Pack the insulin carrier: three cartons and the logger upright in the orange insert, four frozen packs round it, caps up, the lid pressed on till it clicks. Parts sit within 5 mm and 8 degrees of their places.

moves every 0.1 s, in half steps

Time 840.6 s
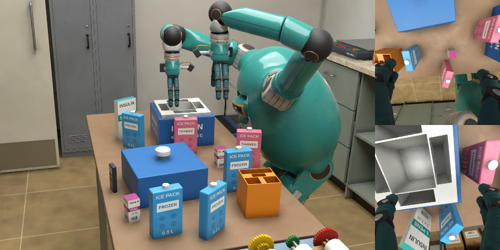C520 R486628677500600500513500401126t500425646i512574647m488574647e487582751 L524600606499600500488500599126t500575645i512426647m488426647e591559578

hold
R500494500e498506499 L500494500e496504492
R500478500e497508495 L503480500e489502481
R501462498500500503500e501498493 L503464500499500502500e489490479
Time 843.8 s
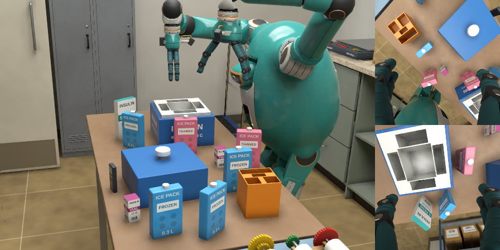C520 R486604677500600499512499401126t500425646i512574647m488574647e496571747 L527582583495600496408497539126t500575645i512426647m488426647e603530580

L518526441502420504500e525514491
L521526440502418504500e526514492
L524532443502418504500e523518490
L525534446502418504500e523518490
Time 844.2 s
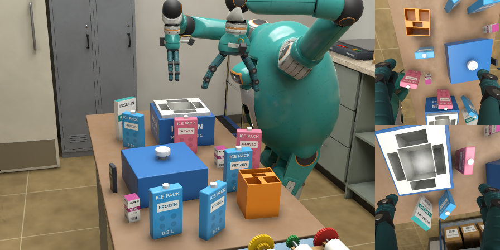C520 R486604677500600499512499401126t500425646i512574647m488574647e496571747 L531589570495600495403494478126t500575645i512426647m488426647e609534578

L525538448503418502500e520518490
L527540453504420501500e519520489
L526542457504422501500e519522489
L525542461504424501500e517522491
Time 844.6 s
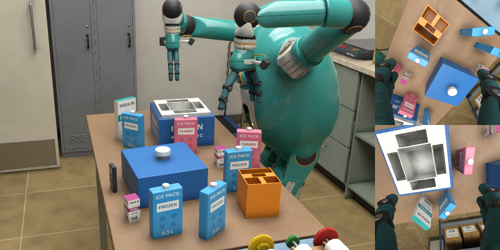C520 R486604677500600499512499401126t500425646i512574647m488574647e497571747 L537598560496600496433494426126t500575645i512426647m488426647e613538576

L526544467504428501500e515522491
L523542470503434500500e515522491
L522540474504440498500e512520491
L520540480504446498500e509518492
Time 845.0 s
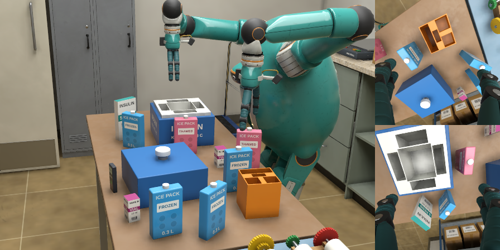C520 R486604677500600499512499401126t500425646i512574647m488574647e496571747 L542607553498600498476497403126t500575645i512426647m488426647e616543574

L518536484504450498500e509516495
L515532487504456498500e508516493
L513528490501464498500e506514495
L511522493501472498500e505510497
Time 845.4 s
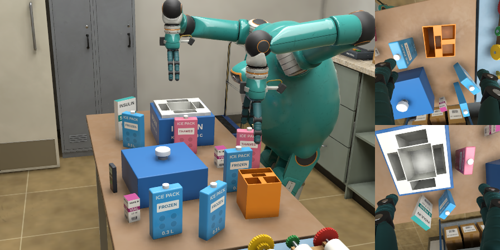C520 R486604677500600499512499401126t500425646i512574647m488574647e496571747 L545613551499600499504499400126t500575645i512426647m488426647e618546572

L509518495501478498500e502508497
L506512495501484498500e502506497
L504506498500490500500e501504498
hold
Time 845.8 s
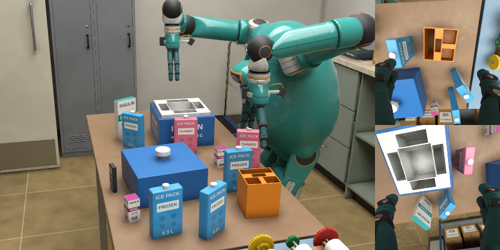C520 R486604677500600499512499401126t500425646i512574647m488574647e497571747 L547617550500600500517500401126t500575645i512426647m488426647e618548572

hold
hold
hold
R500498523e498490526 L500518500t500496500i500504500m500504500
R502498550e497478556 L500538500t500488500i500512500m500512500
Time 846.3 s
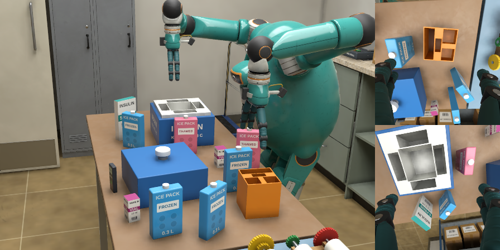C520 R486604678500600499513499401126t500425646i512574647m488574647e496570749 L547617550500600500517500401126t500575645i512426647m488426647e618548572

R501498574e502464582 L499556502t500488500i500512500m500512500
R501498590e509452599 L499566502t500490500i500511500m500511500
R502498598e519450606 L500574500t500493500i500511500m500511500
R504498599501500498500e522472601 L500572500500500500500t500494500i500511500m500511500
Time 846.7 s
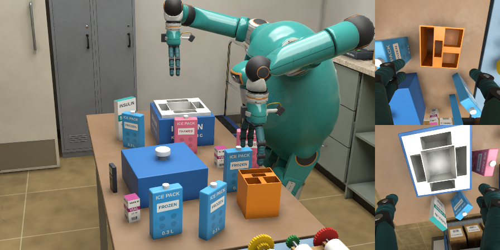C520 R486604695499600499512499401126t500425646i512574647m488574647e498561770 L547630550500600500517500401105t500562646i512440647m488440647e615549570

R502496601e525492595 L500562500t500494500i500511500m500511500
R501500600e527504592 L500546500t500494500i500511500m500511500
R501498600e534504590 L500526500t500493500i500511500m500511500
R502498601e539502586 L500510500t500492500i500511500m500511500
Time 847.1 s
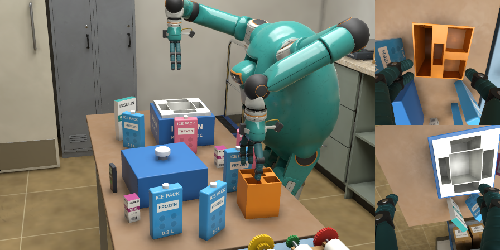C520 R487603720499600499512499401126t500425646i512574647m488574647e505561791 L547643550500600500517500401082t500554646i512454647m488454647e612551568

R502498601 L500502500t500492500i500511500m500511500
R502500601 Lt500491500i500512500m500512500
R502496601 L500498500t500491500i500512500m500512500
R502498601 Lt500491500i500512500m500512500
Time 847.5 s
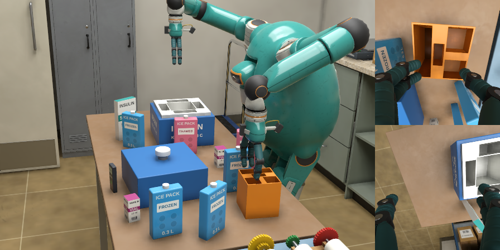C520 R487603742499600500512500401126t500425646i512574647m488574647e516561809 L547643550500600500517500401059t500544646i512467647m488467647e612551569

R502498598 Lt500490500i500506500m500506500
R502498598 Lt500488500i500505500m500505500
R502498601 Lt500488500
R502498601e574484545 Lt500496499i500504499m500504499
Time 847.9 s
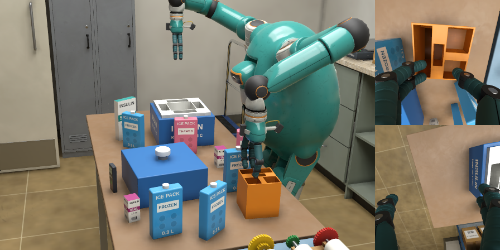C520 R488602761499600500512500401126t500425646i512574647m488574647e531561823 L547643550500600500517500401041t500533646i512474647m488474647e612551569

R502498598 Lt500487496i500512497m500512497
R501498592 Lt500495499i500503499m500503499
R501500580 Lt500487497i500508498m500508498
R500498561 Lt500502501i500494501m500494501
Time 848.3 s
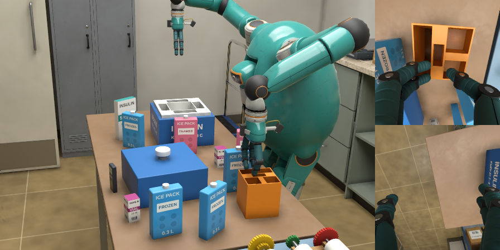C520 R489602782500600500512500401126t500425646i512574647m488574647e546558830 L547643550500600500517500401024t500523644i512482645m488482645e612551568

R500500533 Lt500503501
hold
R500500500 Lt500503501i500497501m500497501
hold
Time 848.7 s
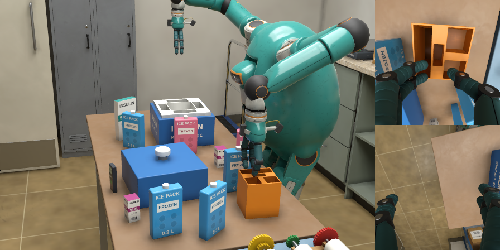C520 R489602788500600500512500401126t500425646i512574647m488574647e549557831 L547643550500600500517500401031t500525645i512476646m488476646e612551568

hold
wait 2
L500516497498502499500t500496500i500505500m500505500
L500530497
L501534498500502500500t500496500i500505500m500505500
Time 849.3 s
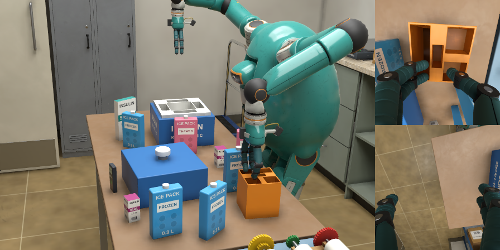C520 R489602788500600500512500401126t500425646i512574647m488574647e548557831 L547645550500600499516499401028t500524645i512478647m488478647e610551568

L501528498t500496500i500505500m500505500
L500516500t500496500i500500499m500499500
Lt500496499i500504499m500503499
Lt500487495i500511496m500511496
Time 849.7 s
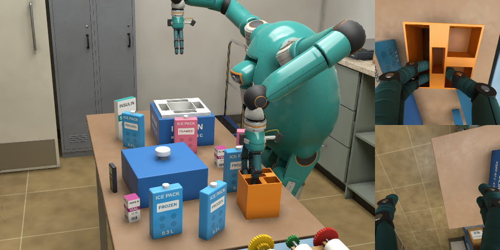C520 R489602788500600500512500401126t500425646i512574647m488574647e548557831 L547650550500600500515500401021t500520645i512481646m488481646e609552567

Lt500478490i500519493m500519493
Lt500476488i500520492m500520492
Lt500475488i500520492m500520492
hold
Li500520492
L500496500
L500472500
L500440500
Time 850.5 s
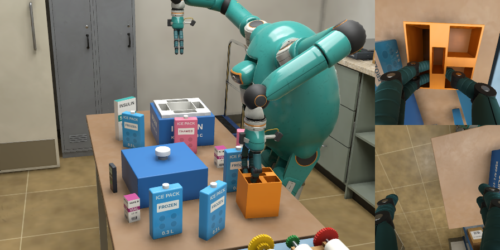C520 R489602788500600500512500401126t500425646i512574647m488574647e548557831 L547648550500600500515500401019t500519645i512482646m488483646e610552568

L502414501
L502402501
L500396500e529492512
L498394503500504500500e523498510
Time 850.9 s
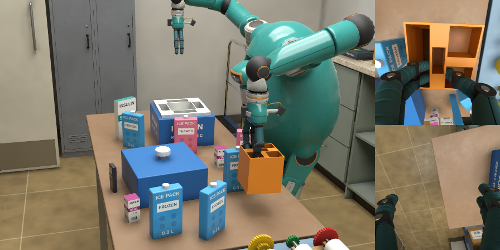C520 R489602788500600500512500401126t500425646i512574647m488574647e548557831 L547627550500600499515499401018t500519645i512482646m488483646e617548571

L495396513500514500500e515498507
L492406527500526497500
L484426543500542500500
L479454557501556498500
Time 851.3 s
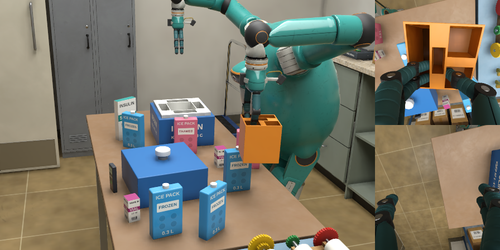C520 R489602788500600500512500401126t500425646i512574647m488574647e548557831 L545607556500600499496499400018t500519645i512482646m488483646e619548572

L478474561501560498500
L476490563500562500500
L476498563500562500500
L476502563500560500500
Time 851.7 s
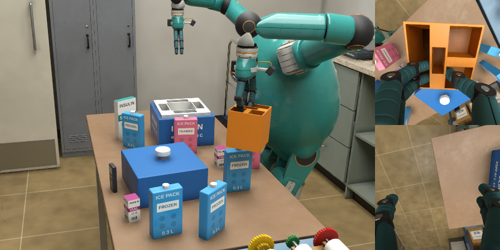C520 R489602788500600500512500401126t500425646i512574647m488574647e548557831 L540603569500600499451499413018t500519645i512482646m488483646e615549570

L478504561500560500500
L478504561500562500500
L478502561501560498500
L476502563501560498500
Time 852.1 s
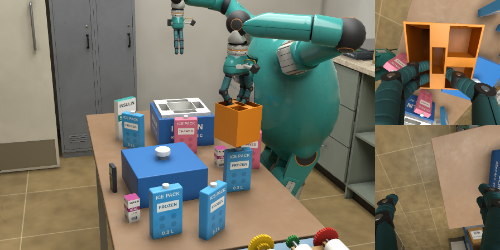C520 R489602788500600500512500401126t500425646i512574647m488574647e548557831 L535604583500600499417499444018t500519645i512482646m488483646e608551567

L475504562502560501500
L475504562502562501500
L478502561500560500500
L478502561500560500500
